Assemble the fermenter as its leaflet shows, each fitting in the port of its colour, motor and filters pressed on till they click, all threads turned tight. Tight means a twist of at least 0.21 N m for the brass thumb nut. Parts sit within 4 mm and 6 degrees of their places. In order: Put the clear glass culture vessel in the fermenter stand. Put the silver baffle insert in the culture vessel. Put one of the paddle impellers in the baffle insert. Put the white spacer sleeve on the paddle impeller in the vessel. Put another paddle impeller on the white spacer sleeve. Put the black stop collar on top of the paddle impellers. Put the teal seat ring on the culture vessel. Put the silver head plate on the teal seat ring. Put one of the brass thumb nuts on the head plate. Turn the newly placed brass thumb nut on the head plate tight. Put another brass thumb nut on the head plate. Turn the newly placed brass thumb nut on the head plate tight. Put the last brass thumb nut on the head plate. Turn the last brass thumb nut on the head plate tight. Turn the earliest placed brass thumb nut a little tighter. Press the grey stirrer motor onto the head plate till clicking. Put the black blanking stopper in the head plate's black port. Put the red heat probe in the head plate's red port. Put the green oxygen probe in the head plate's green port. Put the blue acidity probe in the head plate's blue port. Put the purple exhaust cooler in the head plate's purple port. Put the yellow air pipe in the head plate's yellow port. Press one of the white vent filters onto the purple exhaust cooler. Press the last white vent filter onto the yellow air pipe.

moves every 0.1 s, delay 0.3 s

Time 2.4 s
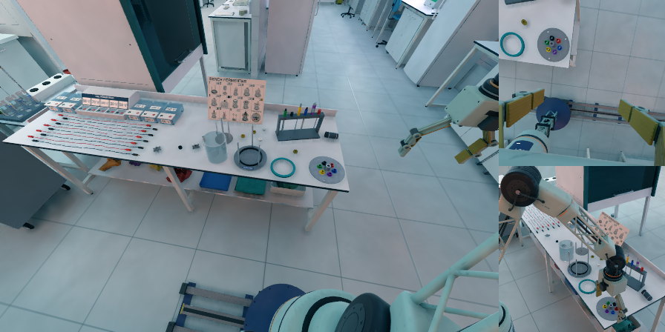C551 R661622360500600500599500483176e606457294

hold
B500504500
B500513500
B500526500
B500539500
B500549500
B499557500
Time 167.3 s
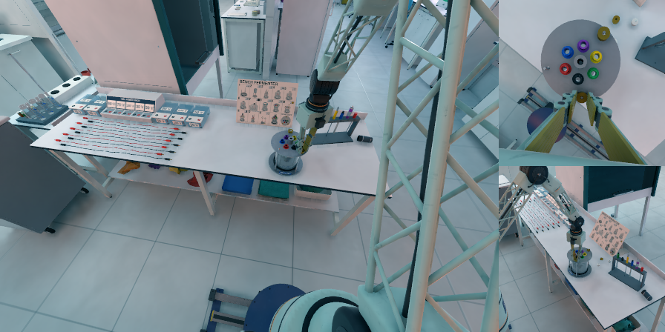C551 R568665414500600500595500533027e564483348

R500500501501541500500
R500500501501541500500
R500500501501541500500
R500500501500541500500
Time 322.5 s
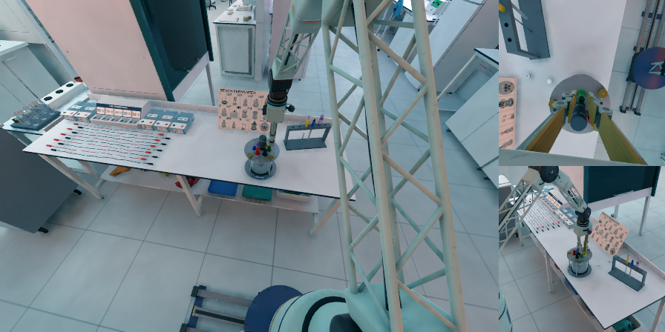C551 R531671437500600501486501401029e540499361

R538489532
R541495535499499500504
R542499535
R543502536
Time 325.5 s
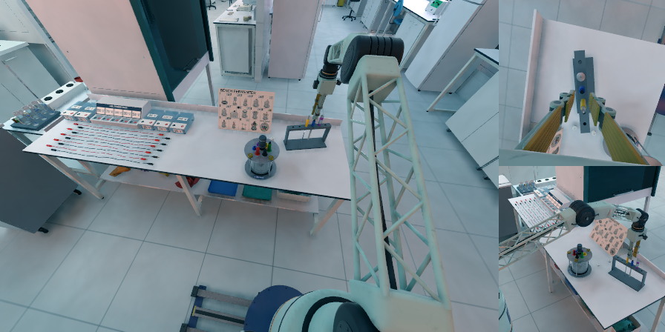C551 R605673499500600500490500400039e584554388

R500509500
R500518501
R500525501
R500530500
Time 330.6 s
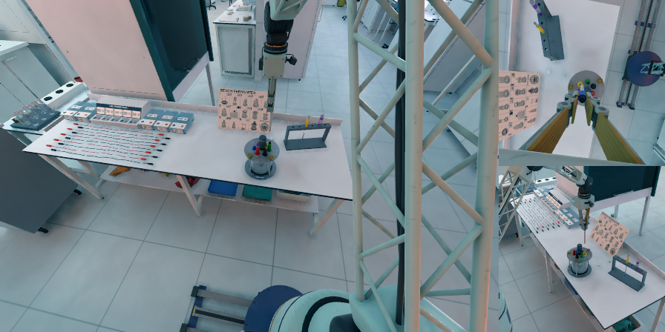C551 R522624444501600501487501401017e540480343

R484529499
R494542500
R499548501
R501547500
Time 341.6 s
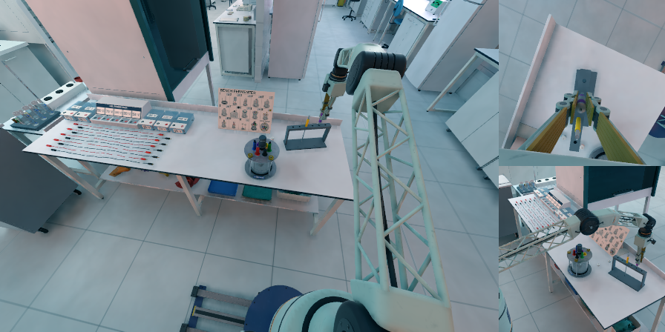C551 R619675501501600501512501401021e592562388

R461481482498481500500
R461483482498480501500
R460485481498480501500
R460486481499481501500
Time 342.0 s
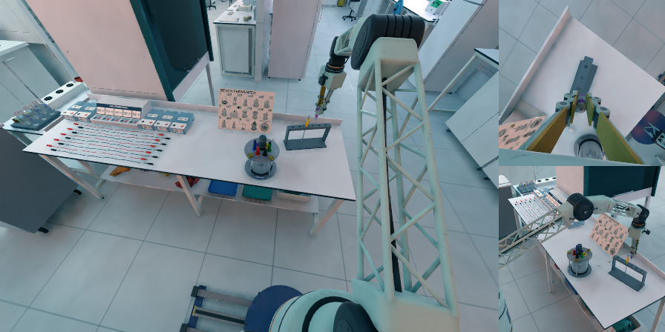C551 R606662495501600502534502406021e584540383

R460488482499481501500
R461488482498481501500
R461489482498481501500
R460490483498481500500
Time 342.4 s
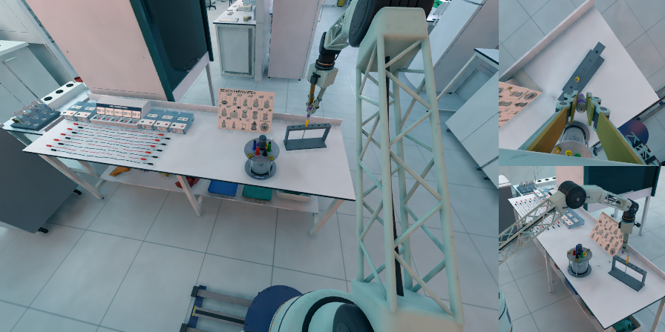C551 R590656487501600502559501420021e575525377

R460490483499480500500
R460491482499480501500
R461491482499481501500
R461491482498481501500
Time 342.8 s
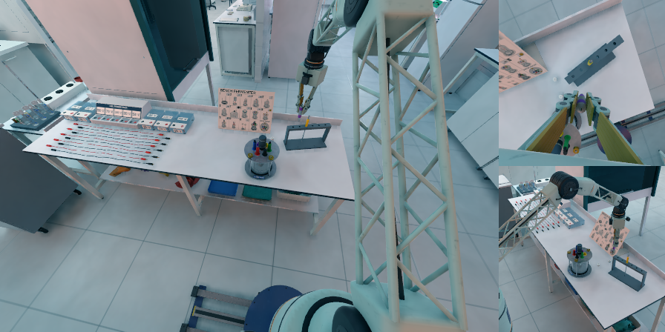C551 R573651479500600501579501439021e566514372

R460492482498481501500
R461493482499481501500
R461494482499481501500
R461494481499481501500
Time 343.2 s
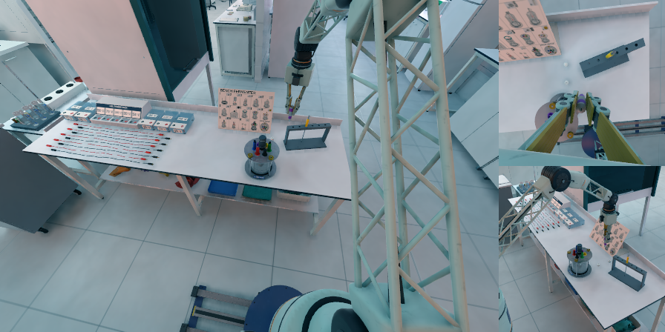C551 R557648471500600502593500464021e556506367

R460496482499480500500
R460497482499480500500
R460500482499481501500
R461502483499481501500
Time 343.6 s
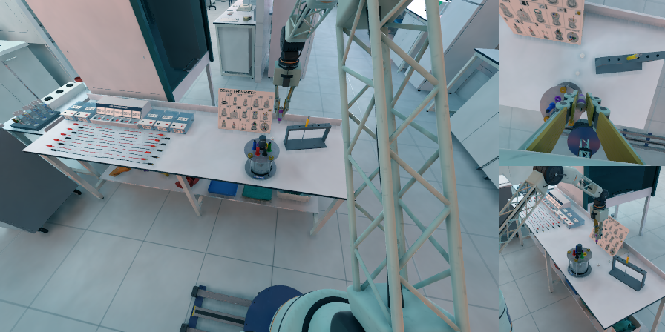C551 R540645463500600501600500492021e547499362

R463508483499482501500
R465515484499483501500
R476527489499488501500
R487536494499494501500
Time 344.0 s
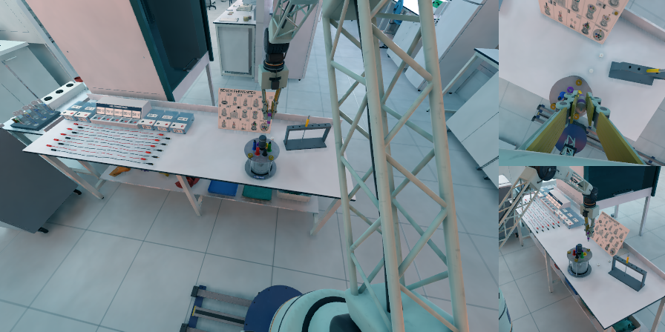C551 R524645456500600501598500520021e538495358

R496544498
R500544500
R500534500
R501522500501500500500
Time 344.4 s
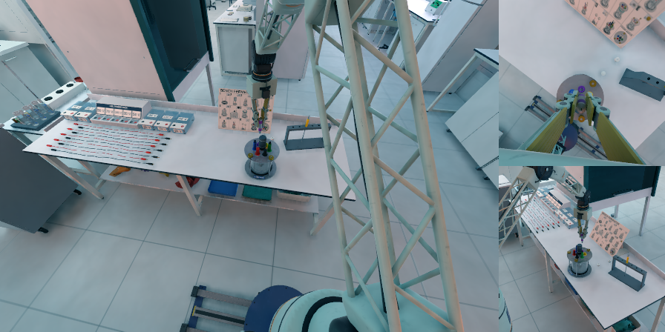C551 R513655451500600500593500538021e531499359

R500508500
R500502499
hold
hold
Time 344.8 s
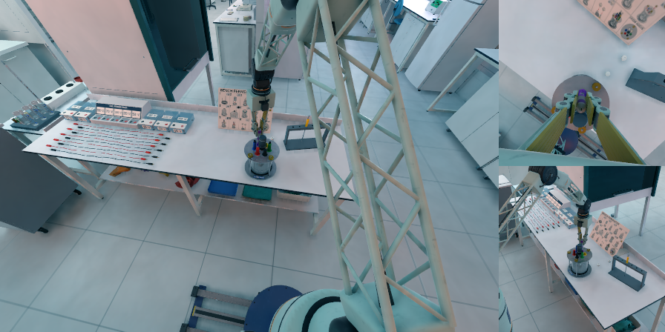C551 R513670451499600499593501538021e531507365

hold
R501501500
R502503500
R502505500
R501505500
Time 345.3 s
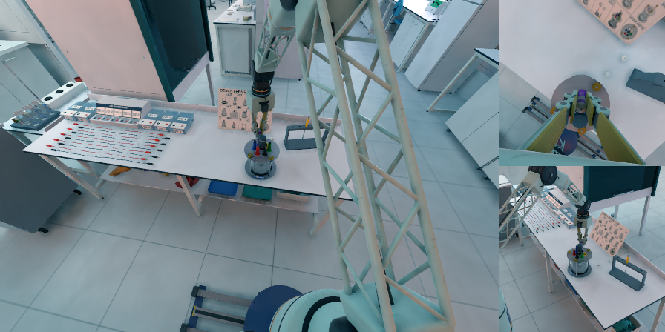C551 R513671451500600500593500538021e530507365

R500505500
R500505500
R500505500
R500504499
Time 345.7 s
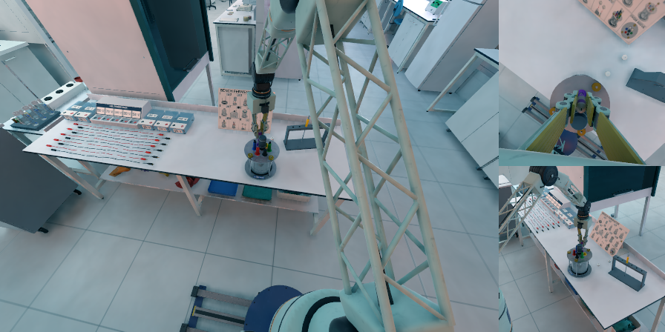C551 R514673451499600500593501538021e531508366

R500504500
R500505500
R500505500
R500505500
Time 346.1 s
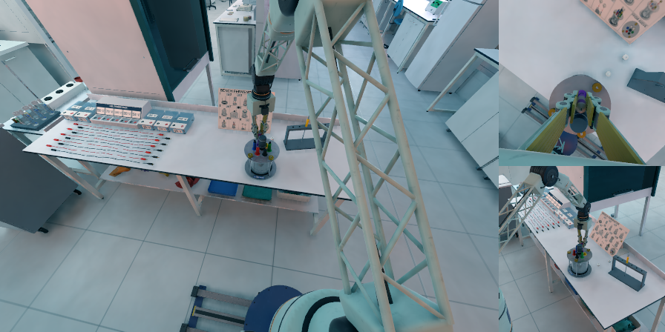C551 R514675451499600500593500538021e530509367

R500504500
R500504500
hold
hold
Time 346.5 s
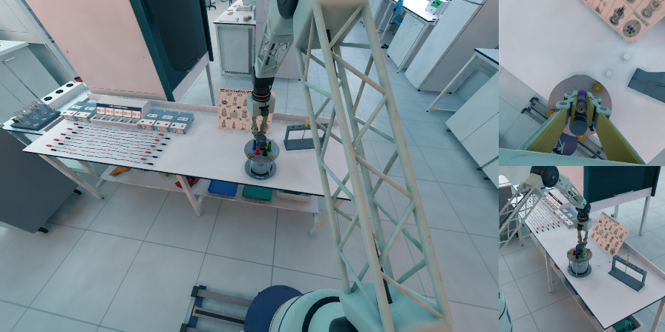C551 R514677451500600500593500538021e530510368

hold
R500501500501500500511
hold
R500501500500500500500
hold
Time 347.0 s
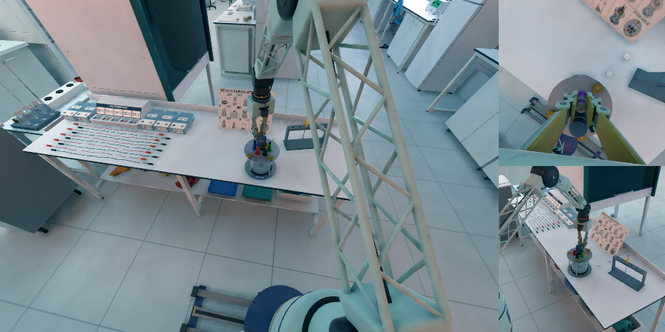C551 R514678451500600500593500538021e530511368

hold
hold
hold
hold
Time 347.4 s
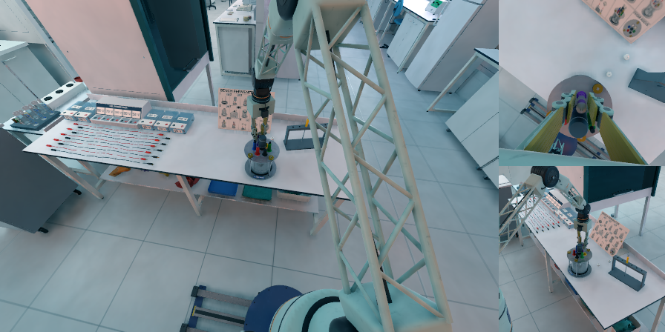C551 R514678451500600500593500538032e530511368

R500493500
R500484500
R500468500
R500457500
R502452501500501500500
R507455504499503500500
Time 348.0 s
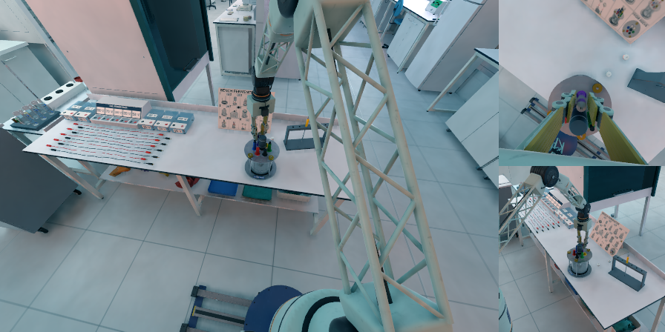C551 R514675451500600500593500538032e530509367

R519464510499509500500
R531474517499515500500
R538484522499518500500
R541491524499519500500
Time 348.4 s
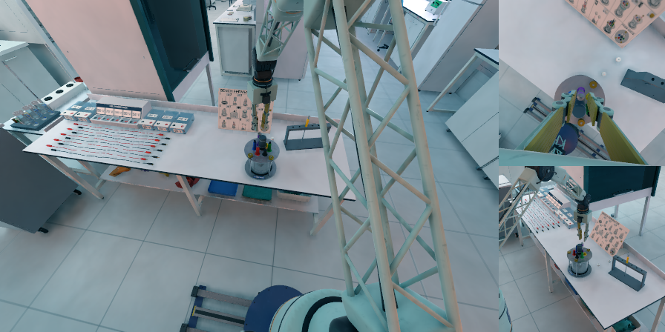C551 R515657452499600502593500536032e532499360

R541496524499520500500
R542498523500520500503
R542500523500520499500
R541501523501520499500
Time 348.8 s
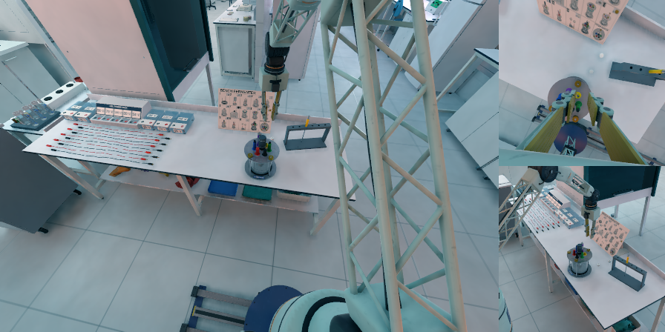C551 R529648460499600500599501513032e541499361

R541504524501520499500
R541504523501520499500
R542504523501520499500
R541505523501519499500
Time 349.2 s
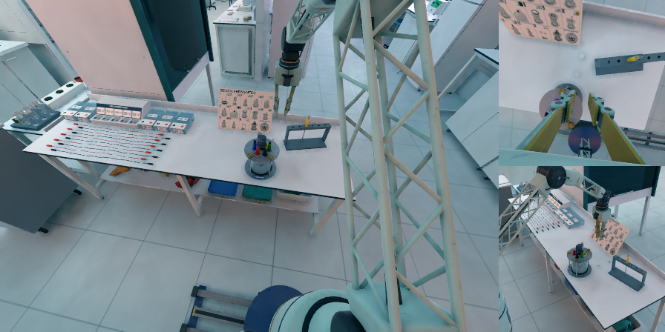C551 R546648469499600499599501484035e551506367

R541506523501519499500
R541507524501520499503
R541508523501520499500
R541509524501519499500
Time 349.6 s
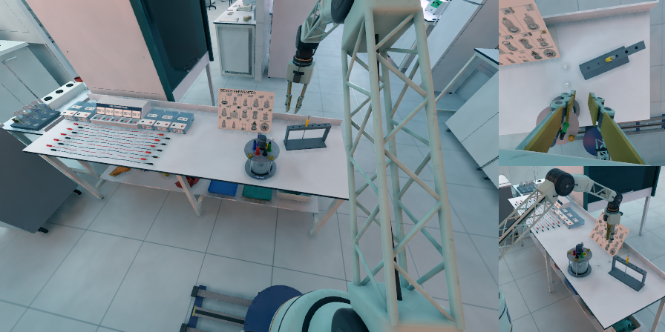C551 R563649479499600499590500456035e560515373

R541511524502519499500
R540514523502519499500
R537519521501518499500
R532523519501516499500
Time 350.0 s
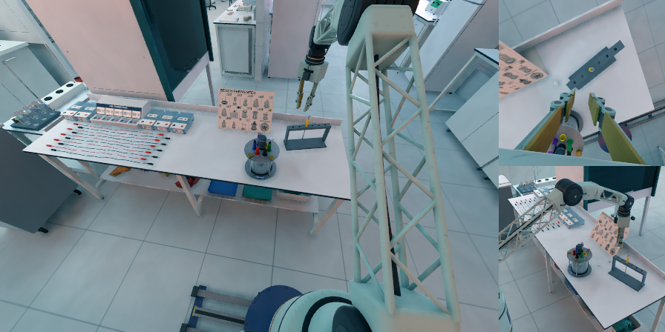C551 R580652489499600499574500432038e570528380

R520524513501510499500
R508518505502504499500
R501510501
hold
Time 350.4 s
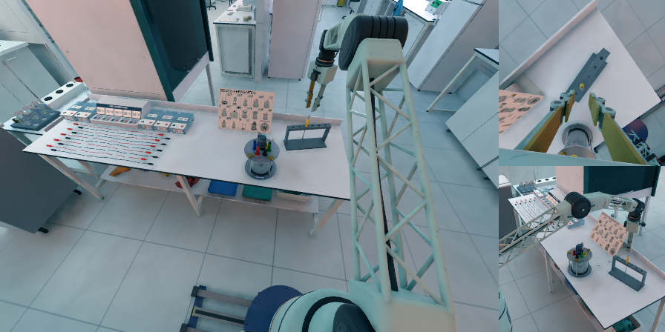C551 R595659498499600498554499416038e579545386

hold
hold
R500505500
R500513500
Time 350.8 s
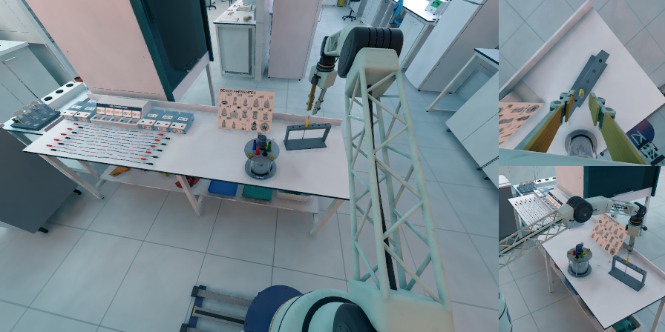C551 R598664499500600500550500414038e580549387

R500526500
R500535501
R500540501501499500500
R500538500
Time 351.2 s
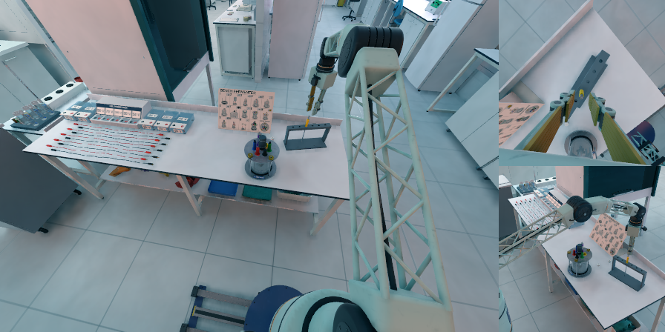C551 R598666499500600500551500414038e580549387

R500529499
R500518501
R500508500
hold
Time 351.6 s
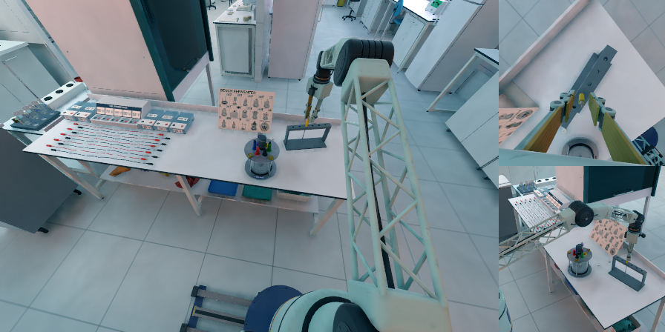C551 R598682499500600500551500414038e580557390

hold
hold
hold
R500500500500500500462
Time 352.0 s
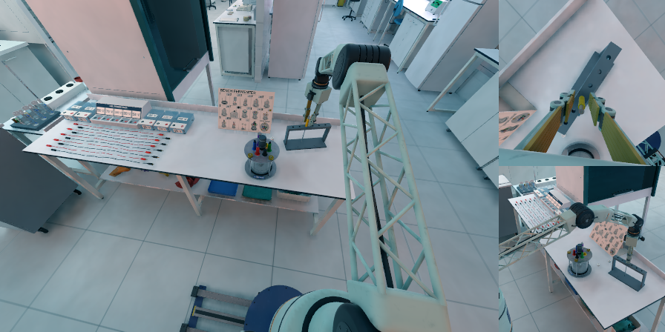C551 R598687499500600501551500414038e581559390

hold
hold
hold
hold
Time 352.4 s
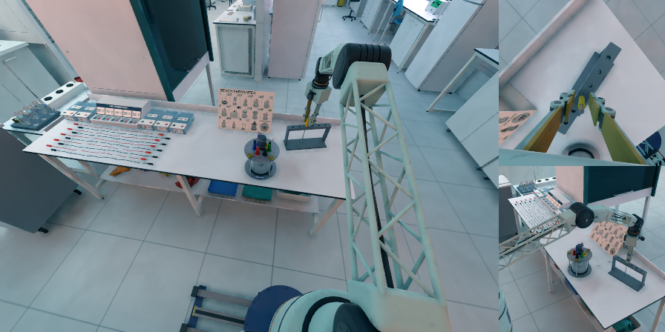C551 R598686499500600501551501414038e581559390

hold
hold
hold
hold
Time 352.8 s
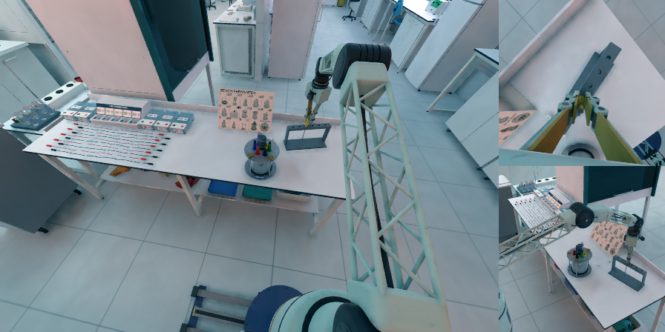C551 R598686499500600501551501414014e581559390

hold
R500494500
R500486500
R500471500
R500459500
R500448500
R500445500
R500444500
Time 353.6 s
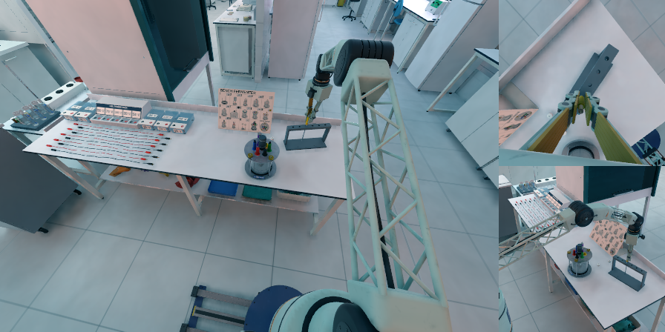C551 R598681499500600501551501414014e580555389

R500445500
R497448498
R493455495498499500500
R481463486498497500500
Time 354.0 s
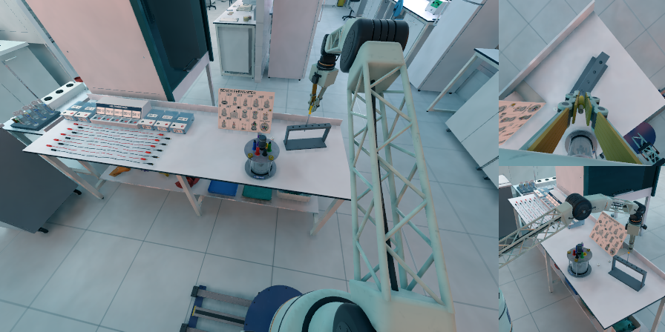C551 R598659499500600502551501414014e580543385

R468471479499495500500
R458479472499494500500
R454485469499494500500
R454492468498493500500
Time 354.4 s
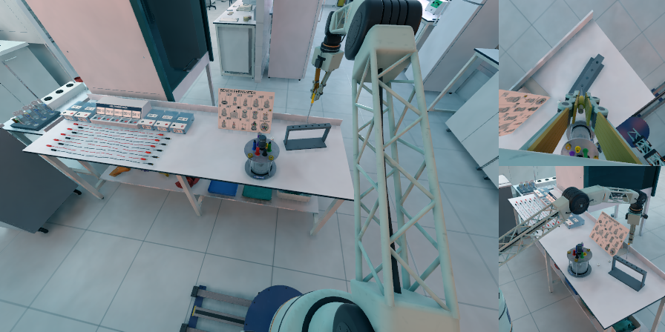C551 R594640497500600501553501415014e577533381

R454494468498493500500
R454496468498493501500
R454498468498493501500
R454499468499493501500
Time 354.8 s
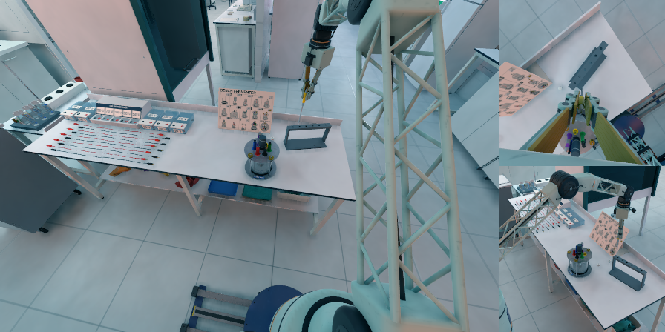C551 R576633484501600502560501420014e567512371

R454501468498493501500
R453502468498493501500
R453503469498493501500
R454505469498494501500
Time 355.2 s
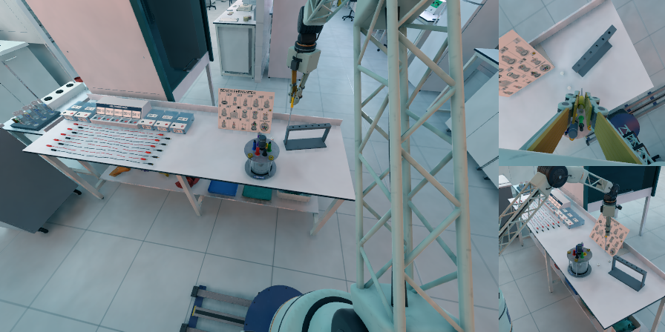C551 R557632471501600502568501427014e556499362

R456506470499494501500
R464511474499495501500
R473514481499496501500
R486516490
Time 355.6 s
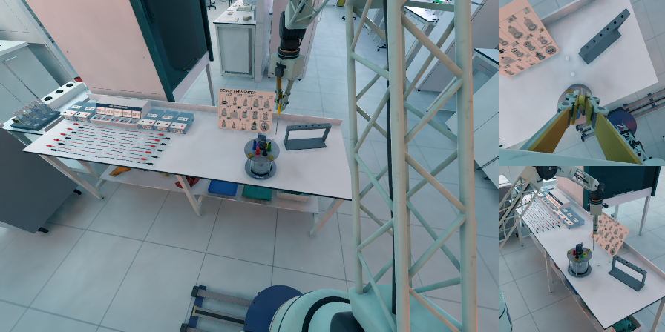C551 R538634457501600502575500434014e546490354

R495514497498499501500
R500508501
hold
R500500500
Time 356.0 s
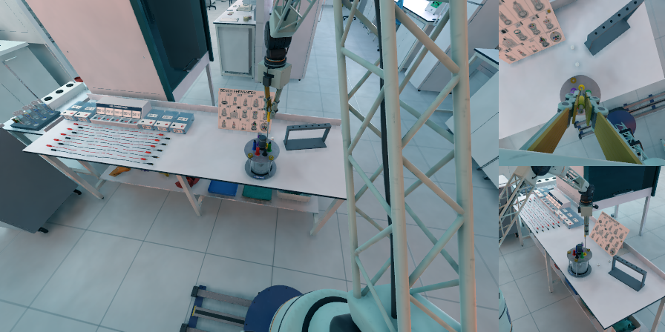C551 R526639449501600502579500438014e539488351

hold
hold
R500502499
R500504499501500501500
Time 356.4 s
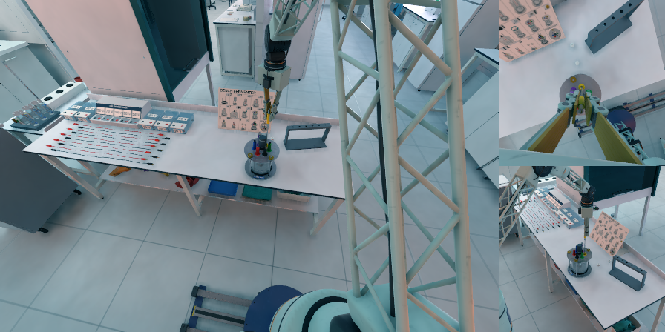C551 R526641449500600500579500438014e540490353

R500506500
R500505500
R500505500
R500505500
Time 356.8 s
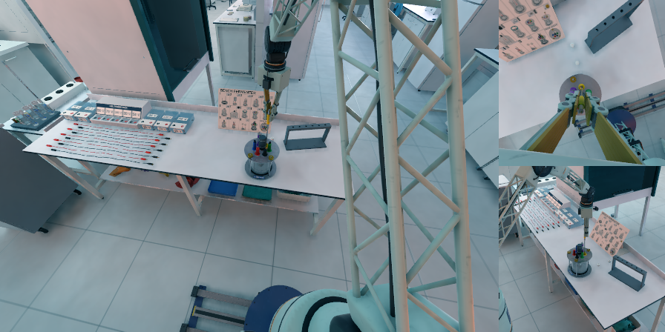C551 R526642449500600501579500438014e540489353

R500503500
hold
hold
R500505500
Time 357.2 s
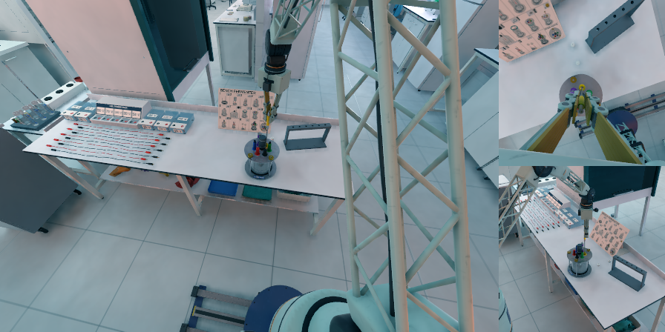C551 R526644449499600501579501438014e540490353

R500512500
R500523500
R500531500
R500536500
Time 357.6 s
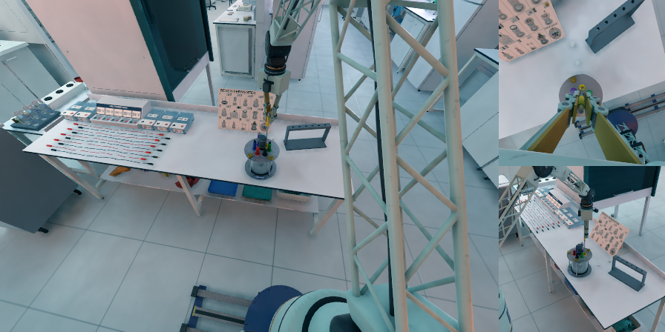C551 R526646449499600501579501438014e540491354

R500538500
R500538500
R500537500
R500530500
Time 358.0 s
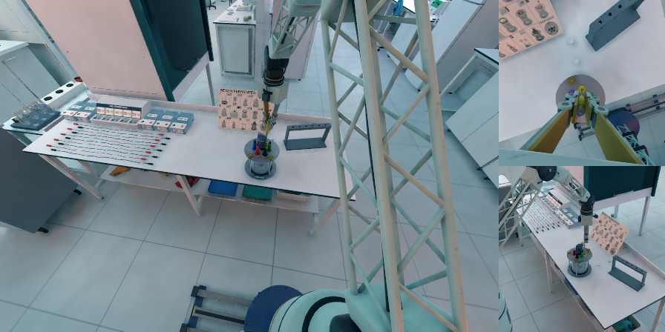C551 R526659449500600500579500438014e539497359

R500523500
R500516500
R500513499
R500512499
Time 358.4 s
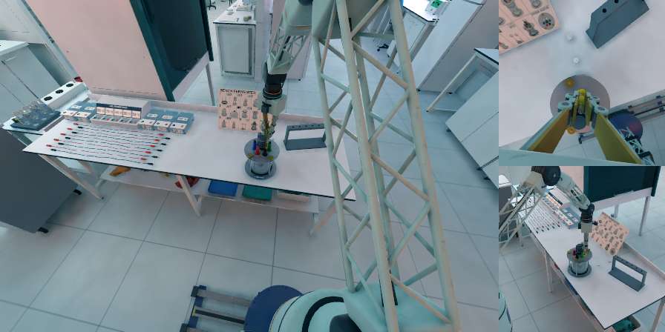C551 R526673449500600501579501438014e538505365

R500510499
hold
R499501500
hold
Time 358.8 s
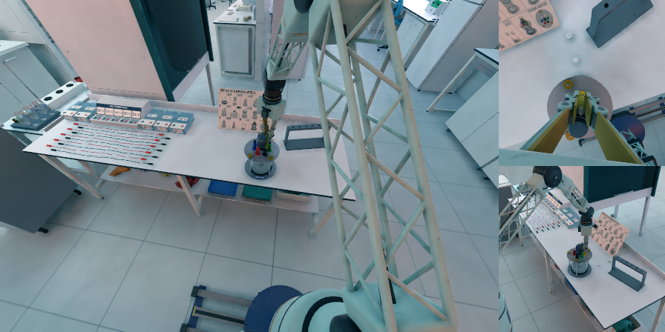C551 R526679449500600502579501438014e538508367

hold
R500500500500500500512
hold
hold
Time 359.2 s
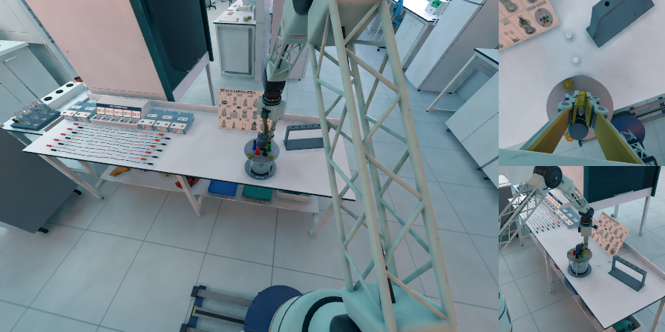C551 R526680449500600501579501438014e538509368

R500500500
hold
hold
R500494500
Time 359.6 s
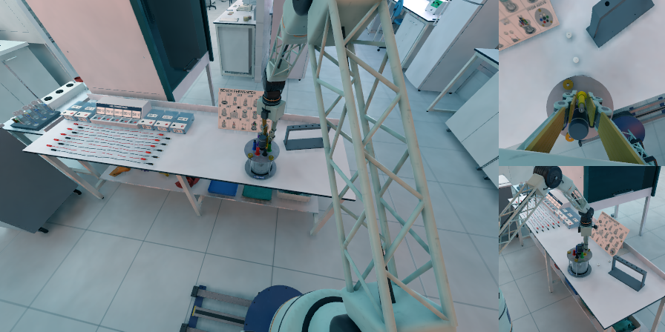C551 R526680449500600501579501439026e537509368

R500486500
R500472500
R500461500
R500453500
R500453501499501500500
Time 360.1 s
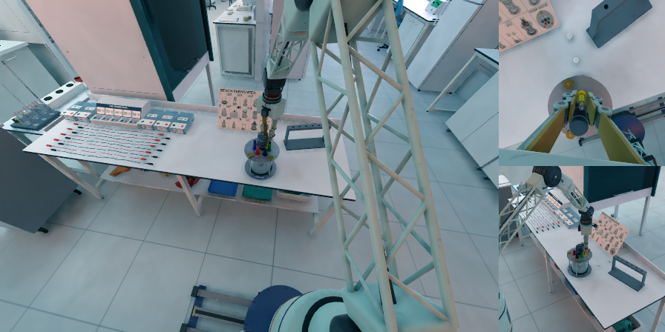C551 R526676449500600502579501438026e538507367

R501464504499504500500
R503478508498509500503
R504492512498514500500
R504502515499517500505
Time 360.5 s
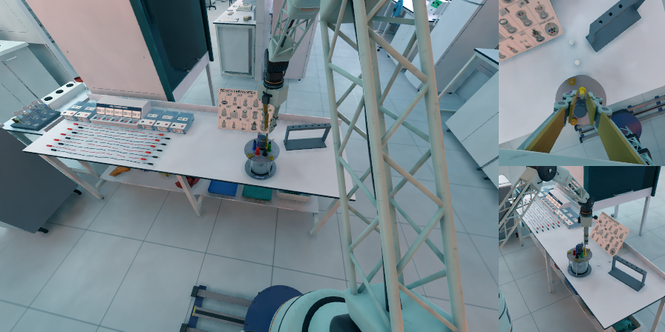C551 R526657449500600502578502438026e539497359

R505509516500518500500
R505512516500518500500
R506515516500519500500
R505517516500519500505
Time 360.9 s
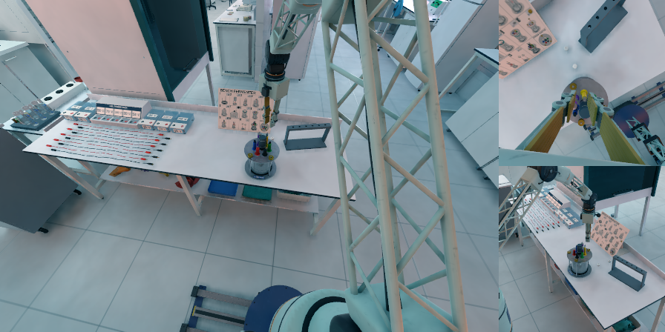C551 R528654454500600501564501423032e540497360

R505517515501518500500
R504518516501518500500
R504520516501519500500
R505521516501519500505
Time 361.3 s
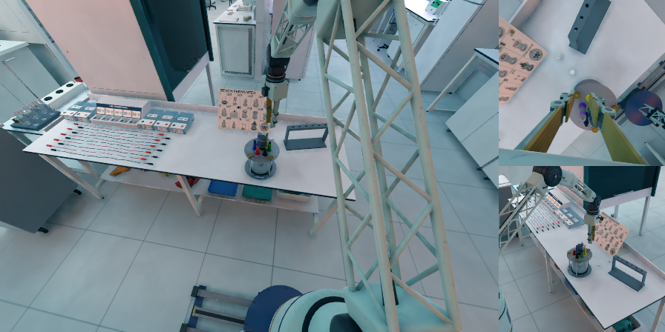C551 R530660461500600499541499409037e541505366

R505521516501518500500
R505521516501518500500
R505524516501518500500
R505525516502518500505
